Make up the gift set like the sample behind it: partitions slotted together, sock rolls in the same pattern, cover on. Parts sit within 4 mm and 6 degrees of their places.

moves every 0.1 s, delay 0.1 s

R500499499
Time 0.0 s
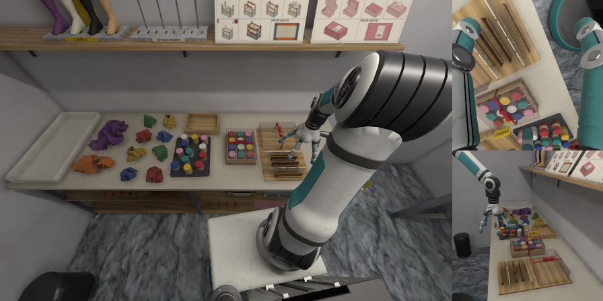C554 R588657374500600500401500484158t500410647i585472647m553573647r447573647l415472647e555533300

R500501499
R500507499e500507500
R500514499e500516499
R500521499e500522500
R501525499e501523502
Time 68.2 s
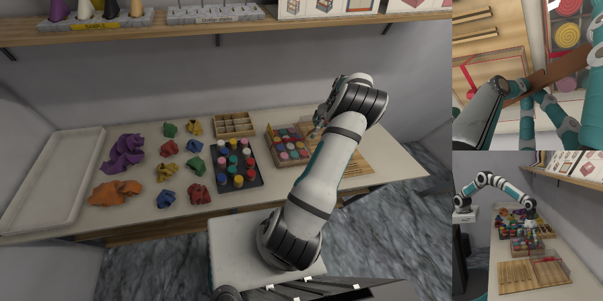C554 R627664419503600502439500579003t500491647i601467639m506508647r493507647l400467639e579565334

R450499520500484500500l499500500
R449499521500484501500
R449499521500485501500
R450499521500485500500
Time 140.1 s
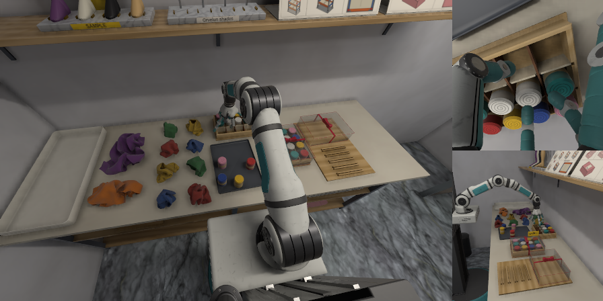C554 R504683442499600509455492589057t500463646i610464632m521530647r479529646l389464630e525574347

R495499464499481499500
R496500464499481499500i502499498
R496500464498481498500
R496500464498481498500
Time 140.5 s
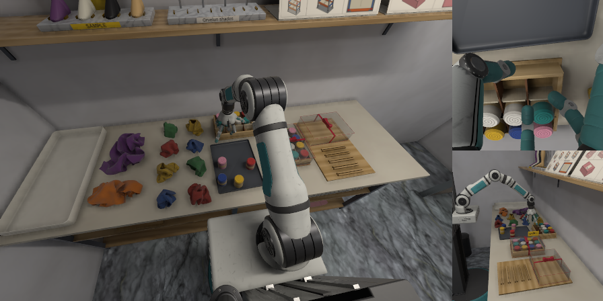C554 R502684426499600507432494573057t500463646i612464630m521530647r479529646l388463629e524563340

R496499464498481499500
R496499464499481499500
R496500464499481499500
R496500464498481499500
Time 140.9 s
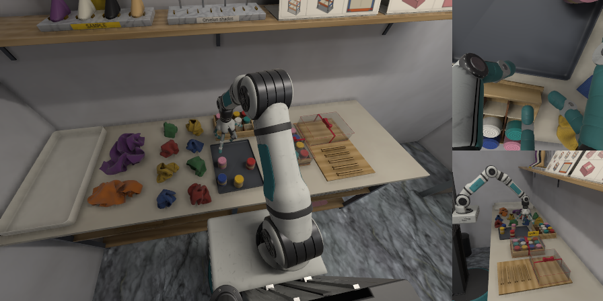C554 R500684411500600505414497551057t500463646i613463629m521530647r479529646l388463629e523555333

R496500464498481499500
R496500464498481499500
R496500464498482500500
R496499464498482500500
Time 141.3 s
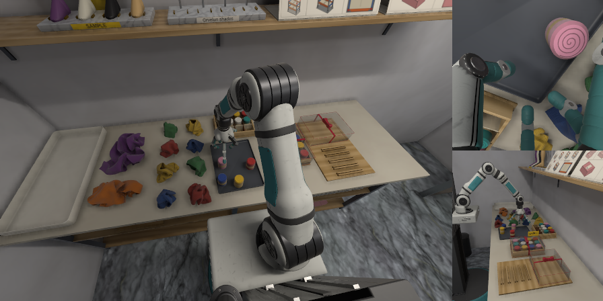C554 R498684396500600503403499525057t500463646i613463629m521530647r479529646l388463629e523549327

R496500465499482500500
R497505472499485500500
R498511480499489500500
R500510489499494500500
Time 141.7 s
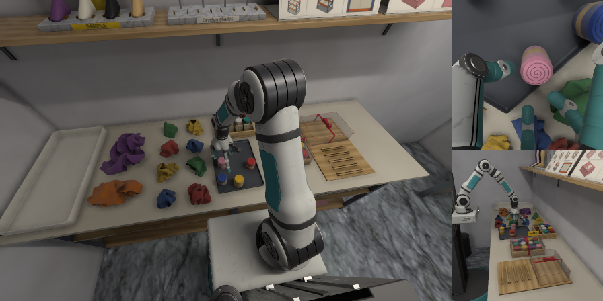C554 R496685382500600501400500499057t500463646i613463629m521530647r479529646l388463629e522545321

hold
hold
hold
R500506499
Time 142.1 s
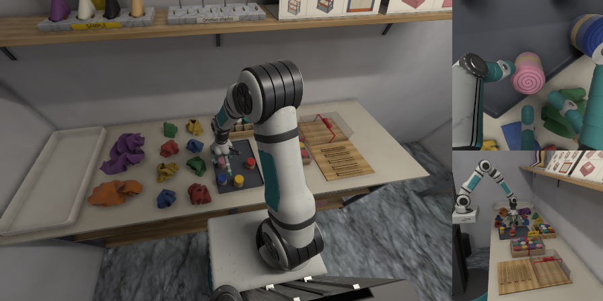C554 R495688379500600500400500494057t500463646i613463629m521530647r479529646l388463629e521545321

R500514499t500501500m499498500r501499500
R501517499t500504500m497495500r503496500
R501513500t500504500
R501507499t500504500m497495500r503496500
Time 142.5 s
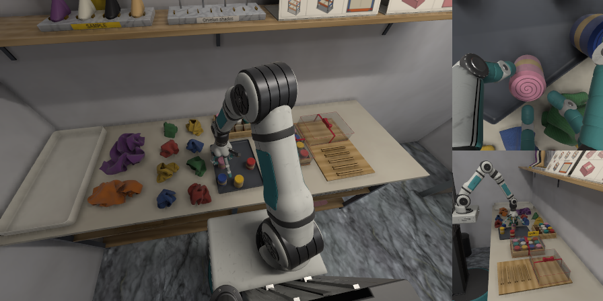C554 R495693379500600500400500494054t500464646i613463629m520528647r480528646l388463629e520548324

R501502499t500504500m497496499r503496500
Rt500502500m499499499
Rt500503499m498497499r502498499l500500501
R501497500t500507497i497501503m495494497r504495497l504502504
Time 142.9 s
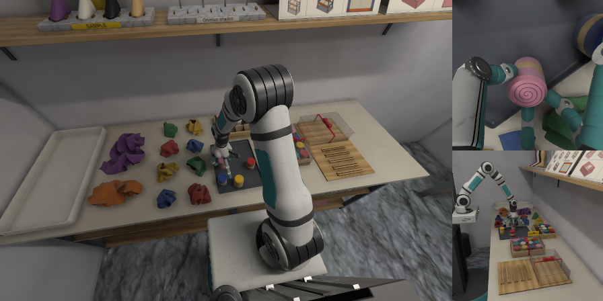C554 R495695380500600500400500494047t500468647i613463629m518525647r482525647l388463629e519549325

R501487499t500511495i493502506m494491496r505493496l506502505
R501473499t500510496i493503506l508503507
R502459500t500510496i494502505m494491496r505492496l506502504
R504453503i494502505r505492497l503501502
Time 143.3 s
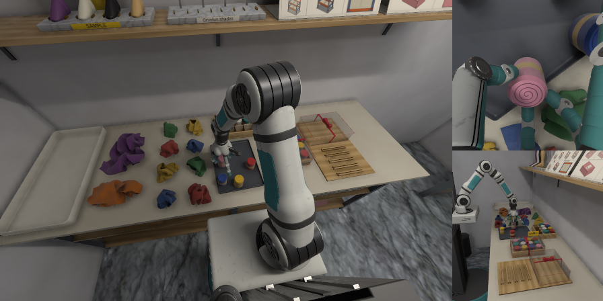C554 R495688379500600500400500494045t500469646i606465635m518524646r483524646l397467638e521546322

R511459515500501500500i494502505l502500501
R519470529499503500500i494502504
R526485539499504500500i497501502
R529495543500504500500
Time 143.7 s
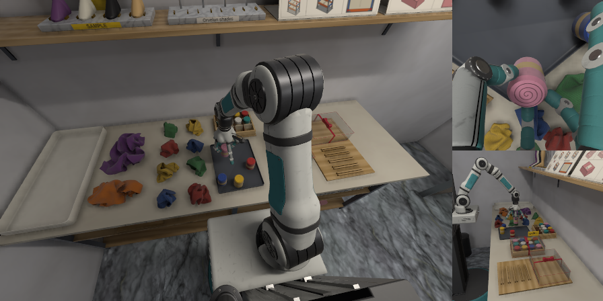C554 R502672391500600500400500498045t500469646i599468641m518524646r483524646l404468642e527542318

R530499544500504500500i497501501l496499498
R530499544501504500500
R530500544501504499500i497501502
R530500544501504499500i495502503l499500499
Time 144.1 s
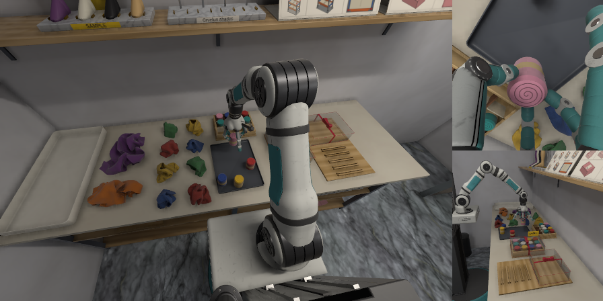C554 R513672407500600500400500503045t500469646i596469642m518524646r483524646l401468641e530547326

R530499544500504500500m494492496l501501501
R530499544500504500500i498501501l502501501
R529499544501504500500i499500500
R529499544501504500500
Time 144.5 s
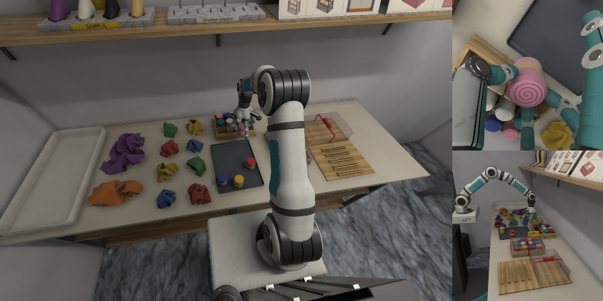C554 R525672426500600499400500509045t500469646i592470644m518524646r482524646l403468641e534557337

R529499544501504500500i498501501r506493496l503501501
R528501541501504500500
R521507530i498501501l504501502
R513513517501501500500l505501502
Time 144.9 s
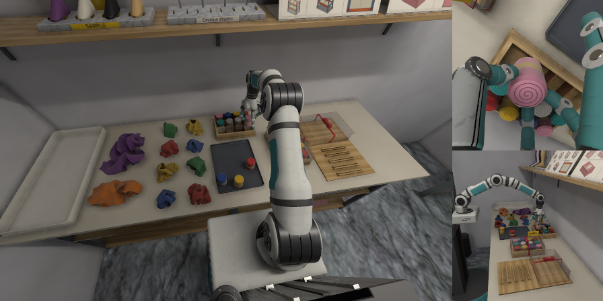C554 R537673444500600499401500514045t500469646i590471645m518524646r483524646l406470643e539572348

R505509507
R501502501
hold
hold
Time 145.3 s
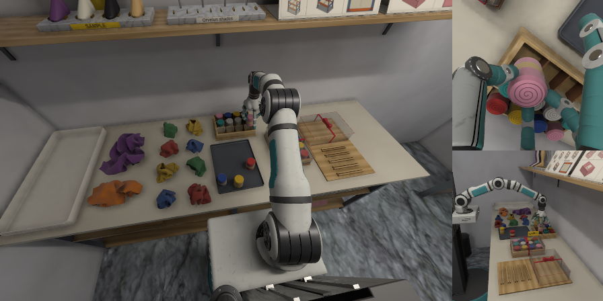C554 R538677448500600500401500515045t500469646i589471645m518524646r483524646l410470645e541579352

hold
hold
hold
R500499499
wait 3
R500509499500501500500
R500520499
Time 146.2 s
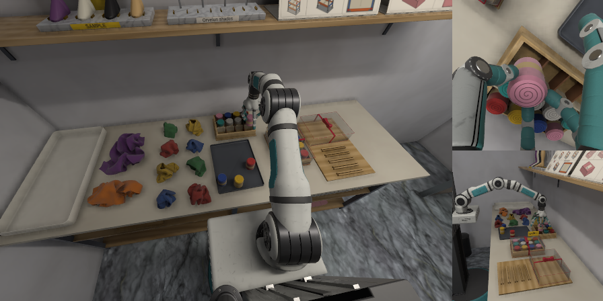C554 R538677448500600500401500515045t500469646i589471645m518524646r483524646l410471645e541578351

R500530499
R500532499
R500529499
R500522499t500508497m495494498r504494498
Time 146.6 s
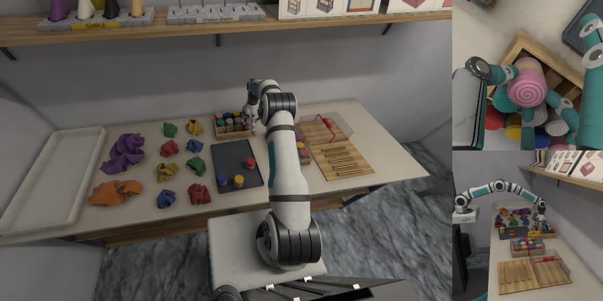C554 R538690448500600500401500515045t500469646i589471645m518524646r483524646l410471645e540586355

R501512499t500503499m498498499r501498499
R501505499t500499500m501500500r500501500
hold
Rt500499500m501501500r500501500
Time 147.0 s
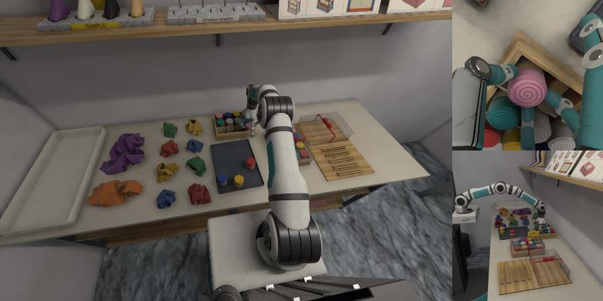C554 R538695448500600500401500515047t500468646i589471645m518525647r482525646l410471645e540588355

Rt500499500r499501500
Rt500497500m502503500r498502500
Rt500497500r498503500
R500494499i508497496m502504500r498503500l492498496
R500481499i513496492r498502500l487496493
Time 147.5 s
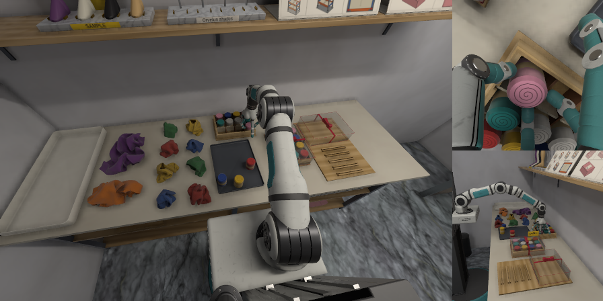C554 R538695448500600500401500515053t500464646i589471645m520527647r481527646l410471645e540588355

R499472492500502500500i516495489l487496492
R496472476500508500500i513496491r499501500l487496491
R493479462500514500500i511496492l489497492
R490488454500517500500l492497493
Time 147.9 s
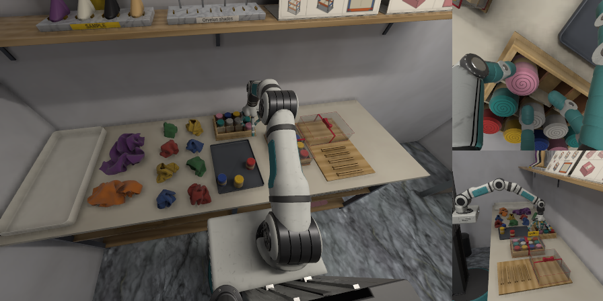C554 R537686443500600500402500520057t500464646i605466635m521530647r479529646l396466636e540578351

R489497451500518500500i504499497
R490500449499518500500i502499498l499499498
R491500449499518500500t500499500l498500498
R490500449499518500500l498500498
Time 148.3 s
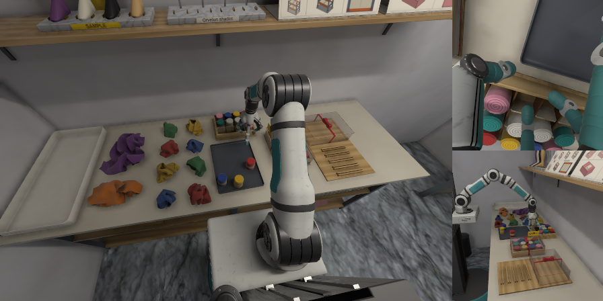C554 R533683424500600501411500545057t500464646i612464630m522530647r479530646l391464633e538561341

R490500450500518501500
R490500450500518501500l495498495
R490500450499519500500
R490500450499519500500
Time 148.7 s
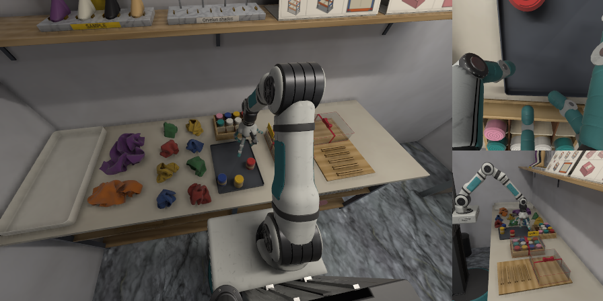C554 R528684402500600501426499567058t500463646i612463630m522530647r479530646l393465634e536549330

R490500450499518500500
R490500449499518500500l498499498
R491500449500518501500
R491500450500518501500
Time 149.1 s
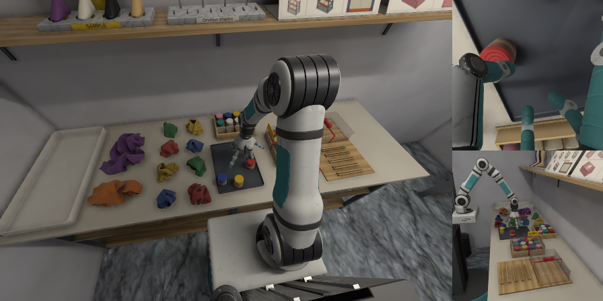C554 R524684381501600500447500585058t500463646i612463630m522530647r479530646l391464633e534541319

R490500450499518500500l496499496
R490500451499518500500
R492503456500517501500
R495508467500512501500l497500498
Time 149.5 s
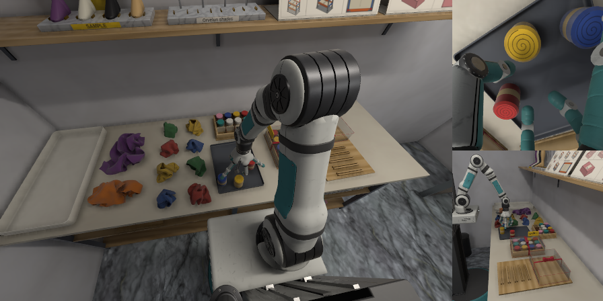C554 R519684360501600500472500596058t500463646i612463630m522530647r479530646l391464633e533535308

R497511481499507500500
R499507492l496499496
hold
hold
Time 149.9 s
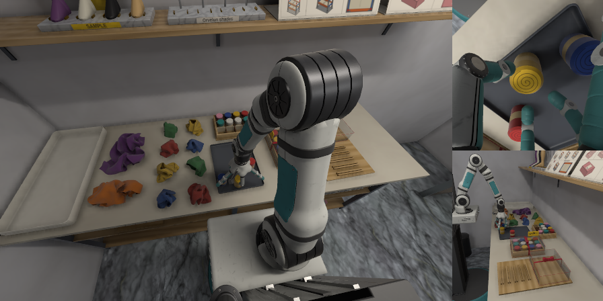C554 R517688351501600500484500599058t500463646i612463630m522530647r479530646l389464631e532535306

hold
R501507499
R501514499t500501500m499498500r501499500
R502517500t500504500m497496500r503496500
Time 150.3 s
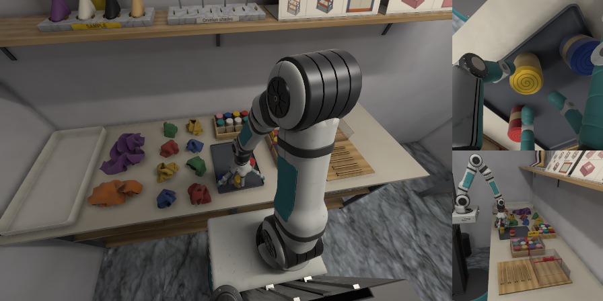C554 R517689351500600500484500599058t500463646i612463630m522530647r479530646l387464629e531535308

R502514500t500504500m497496500
R501508499t500504500m497496500r503496500
R501502499t500504500m497496500r503496500
Rt500504500
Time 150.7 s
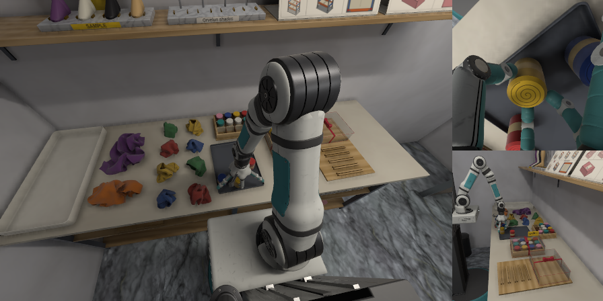C554 R518695351500600500484500599049t500467646i612463630m519526647r481526646l387464629e529539313

Rt500502499m499498499r501499499l501500501
R501497499t500506497i499501501m496495497r503496497l504501504
R501486499t500510496i495502504m494492496r505493496l506502505
R501473499t500510496i493503506r505492497l506502505
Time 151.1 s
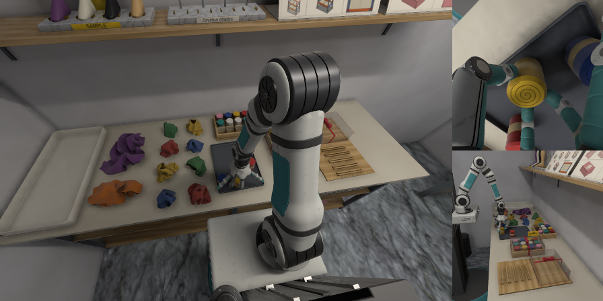C554 R518695351500600500484500599046t500468646i612464630m518524647r482525646l388464630e530538313

R501460500t500510496i493502505l506502505
R501454504i496501503l506502505
R500459518i499500501r506493497l506502505
R498471534l506502504
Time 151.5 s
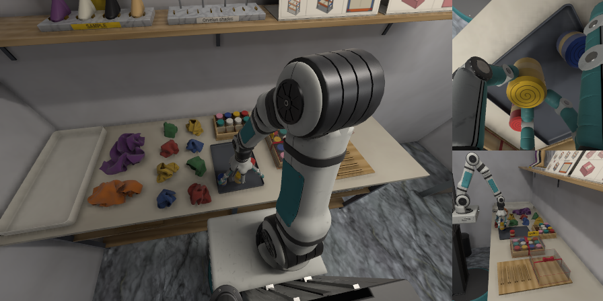C554 R518680352500600500484500599045t500469646i600468640m517524646r482524646l395466636e534532299

R496485547i501500499l506502504
R495495552
R496500553i499500500l505501503
R496500553i497501502m494493496l504501502
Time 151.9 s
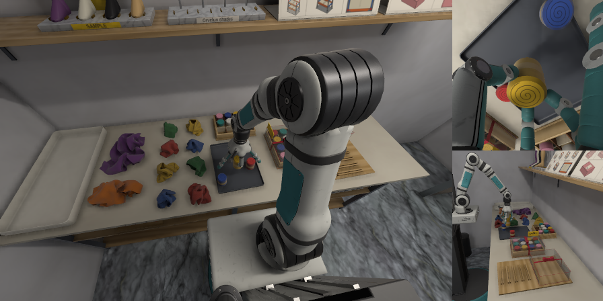C554 R516672369500600499484501599045t500469646i600468640m518524646r483525646l402468641e534534304

R496500553i495501503
R496499552l503501501
R497499552r505492497l503501501
R496499552i498501501l503501502
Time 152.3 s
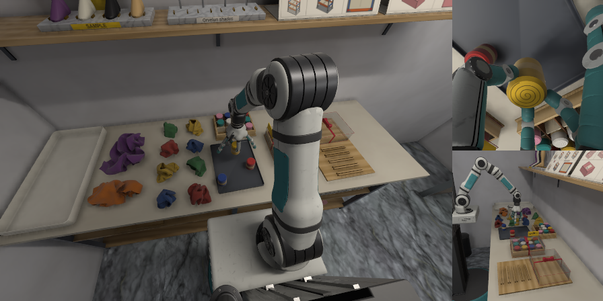C554 R514672392500600499484501599045t500469646i596469642m517524646r483525646l407470643e531542319

R496500552l503501501
R496499552
R496499552i498501501
R496499552
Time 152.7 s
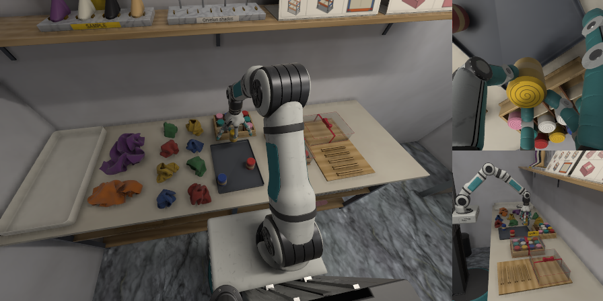C554 R511672415500600499484501599045t500469646i594470643m517524646r482524646l411471645e529553332

R496499552
R497500550
R498507537
R499512521
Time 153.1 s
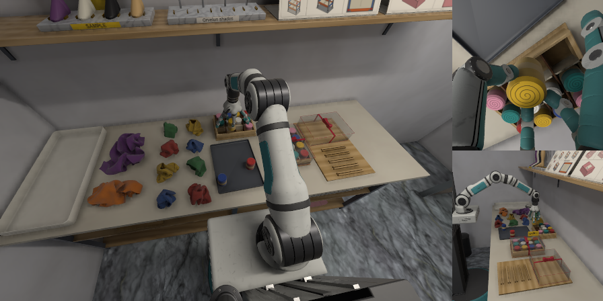C554 R509673437500600499484501599045t500469646i592470644m517524646r482524646l411471645e528570345

R500508509
R500502502
hold
hold
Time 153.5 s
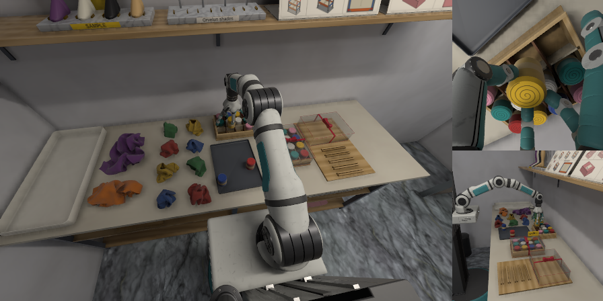C554 R509677443500600499484501599045t500469646i592470644m517524646r482524646l411471645e527577349

R501509500501500501500
R501520500
R501529499
R501532499
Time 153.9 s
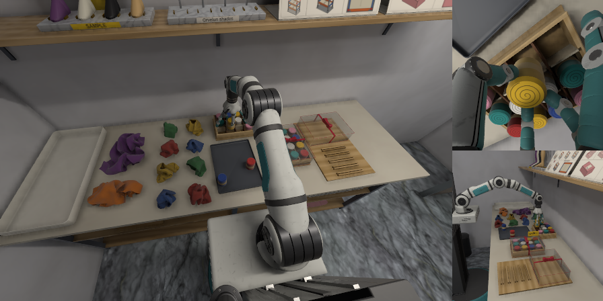C554 R509681443500600500484500599045t500469646i592470644m517524646r482524646l411471645e527579350

R501529499
R501522499t500508497i499500500m496495498r505494497
R501513499t500503499m499498499r502498499
R501505499t500499500i501500500m500501500r499500500
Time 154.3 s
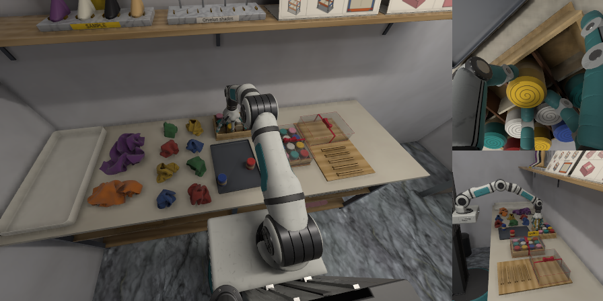C554 R509693443500600500484500599045t500469646i592470644m517524646r482524646l411471645e527585353

Ri501500500r499500500
Rt500499500m500501500r499501500
Rt500499500
Rt500497500i501500499m502503500r498503500l498499499
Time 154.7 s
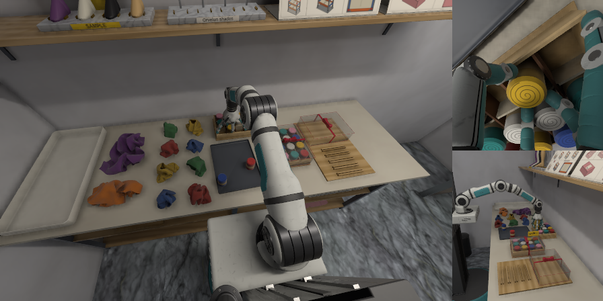C554 R509695443500600500484500599048t500467646i592470644m518525646r481526647l411471645e527586353

Rt500496500m503503500r498503500
Rt500498500m502502500
Ri508497495m502502500r499502500l491497495
Ri512496492l488496493
